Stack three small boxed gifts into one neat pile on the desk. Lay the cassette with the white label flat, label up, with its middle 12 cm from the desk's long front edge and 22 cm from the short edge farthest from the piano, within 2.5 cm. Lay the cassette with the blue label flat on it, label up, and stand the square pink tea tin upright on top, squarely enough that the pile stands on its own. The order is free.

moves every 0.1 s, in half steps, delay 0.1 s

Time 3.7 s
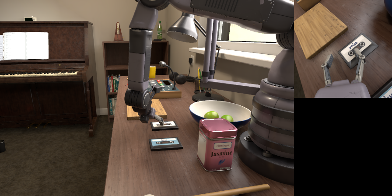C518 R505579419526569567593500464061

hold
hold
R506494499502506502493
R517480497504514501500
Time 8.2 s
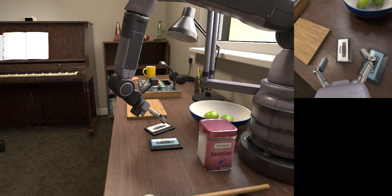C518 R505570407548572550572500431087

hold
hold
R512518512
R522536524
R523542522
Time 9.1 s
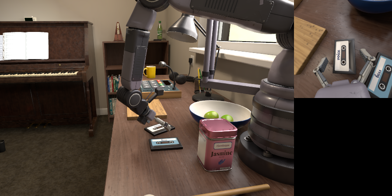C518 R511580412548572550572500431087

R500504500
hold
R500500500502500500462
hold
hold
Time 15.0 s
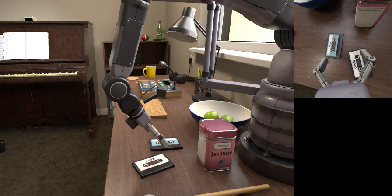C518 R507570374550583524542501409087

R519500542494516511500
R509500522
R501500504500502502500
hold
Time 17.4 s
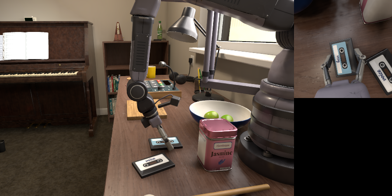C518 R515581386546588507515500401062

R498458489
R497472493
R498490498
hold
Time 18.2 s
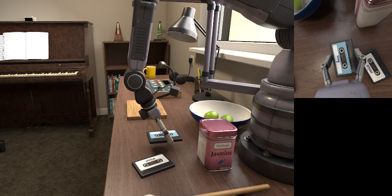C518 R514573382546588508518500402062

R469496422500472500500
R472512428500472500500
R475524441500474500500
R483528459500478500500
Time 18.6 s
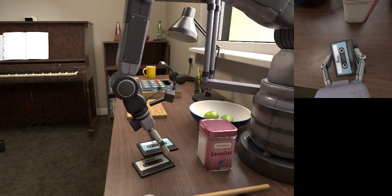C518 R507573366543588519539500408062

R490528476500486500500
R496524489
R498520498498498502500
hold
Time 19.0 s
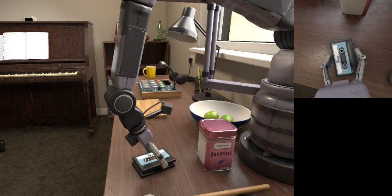C518 R505578361541588522547500412062

R500504500500500500500
hold
R500500500
R500500500500500500516
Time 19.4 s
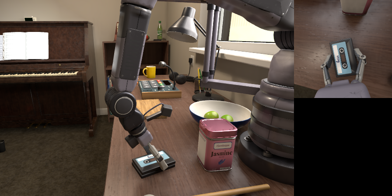C518 R505579361541588522547500412062

hold
hold
hold
hold
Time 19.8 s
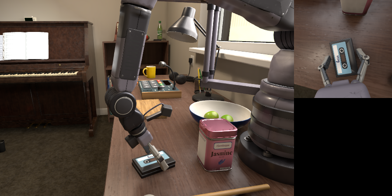C518 R505579361541588522547500412076

hold
R500498500
R498486500
R496472497
R492460497
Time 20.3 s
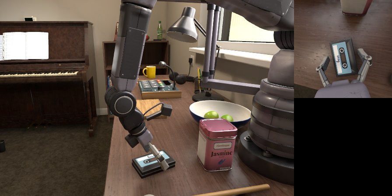C518 R505578361541588522547500412079

R493456495
R494470497
hold
hold
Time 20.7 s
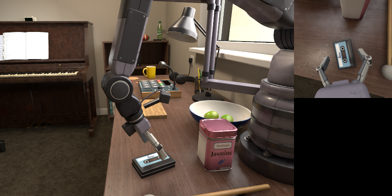C518 R503570360541588522547500412079

hold
R529494487507478495513
R558486471515456492500
R571482463518446491500
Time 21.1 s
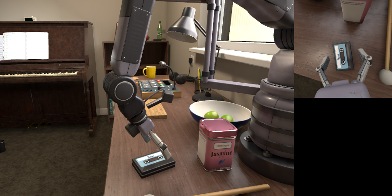C518 R507569358540587529556502417081

R571482465518446489500
R572480468518444489500
R572480470518444491500
R572482472518444491500
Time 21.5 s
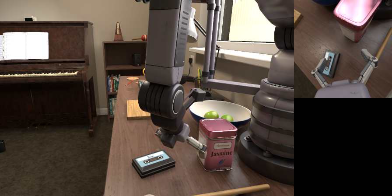C518 R522565351529579555585506447092

R571482474516446490500
R573480476516446490500
R575480478515444492500
R570482481515446492500
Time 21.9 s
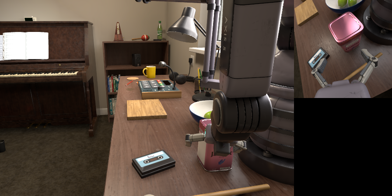C518 R538561346507570571599504486092

R563484484513452492500
R538490490507470495500
hold
R502500500
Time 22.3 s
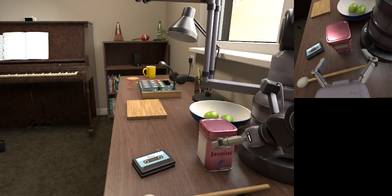C518 R548558343488564576599500515092

hold
R497502504
R488512522494506499500
R480524545486510500500
R482538556
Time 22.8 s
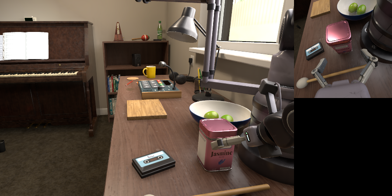C518 R547559345490566575599500514092

R491546553496502499500
R497544544
R496534534
R496524524
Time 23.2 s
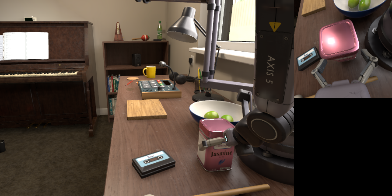C518 R545568356493569572599500510092

R497518518
R498510510
R499504504
hold
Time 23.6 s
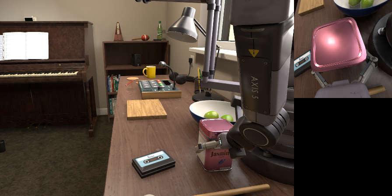C518 R544572360493569572599500510092

R500500500500500500469
hold
hold
hold
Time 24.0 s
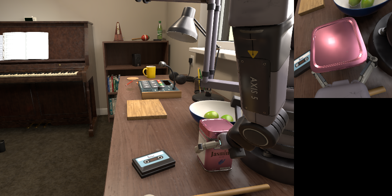C518 R544572360493569572599500510089

hold
hold
hold
hold
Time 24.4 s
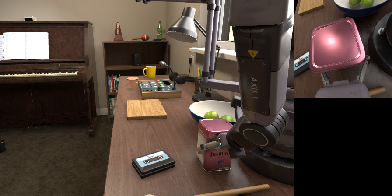C518 R544572360493569572599500510073

R500498500
R500490500
R500476500
R496460501
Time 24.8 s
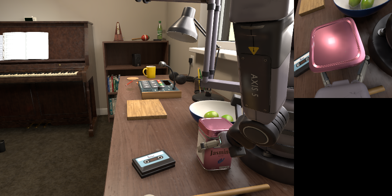C518 R544571360493569572599500510073

R490452500
R492466501
R498486500
hold
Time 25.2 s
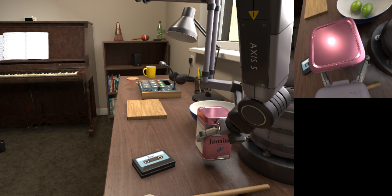C518 R543563360493570571599500510073

R500500500
R494500501500498500500
R460496499500490500500
R423490497500480500500
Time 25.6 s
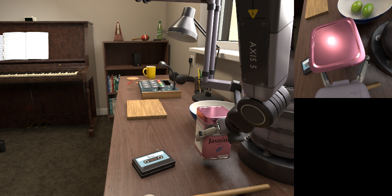C518 R542563360492569571599500512073

R397492497500474500500
R389498495502472502500
R389498495502470502500
R395498496500472500500
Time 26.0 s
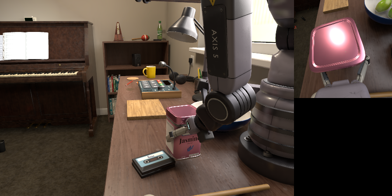C518 R520562359479569569595500530073

R417510496500478500500
R444524497500484502500
R470528497500490502500
R490524498
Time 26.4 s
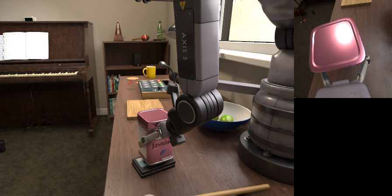C518 R505565359469569565590500543073

R498514500500498500500
hold
hold
hold
R500500500500500500519
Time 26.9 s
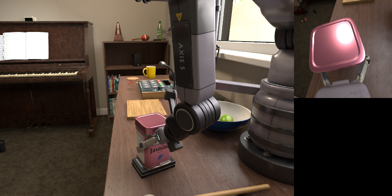C518 R504568358468569564589500545073

hold
hold
hold
hold
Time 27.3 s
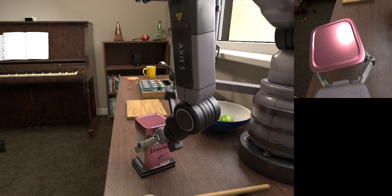C518 R504568358468569564589500545090

hold
R505492493
R512476478
R519458461
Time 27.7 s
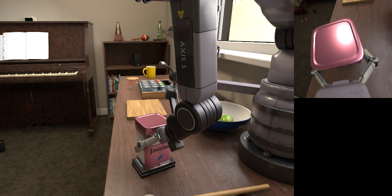C518 R505566357468569564589500545092

R527444448
R533434439
R534430433
R527444448
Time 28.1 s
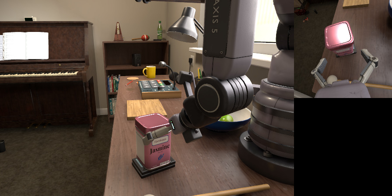C518 R510554346467569564589500545092

R515472474
R503494494
hold
hold
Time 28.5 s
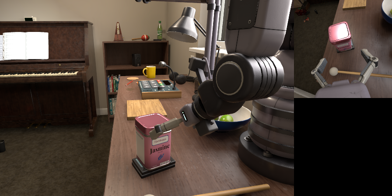C518 R513548341468569564589500545092

hold
hold
hold
hold
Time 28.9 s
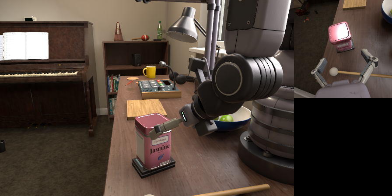C518 R513549341468569564589500545092

hold
hold
hold
hold
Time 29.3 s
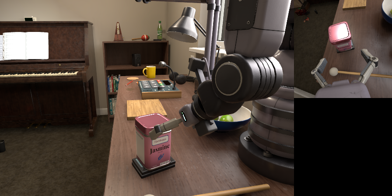C518 R513549341468569564589500545092

done
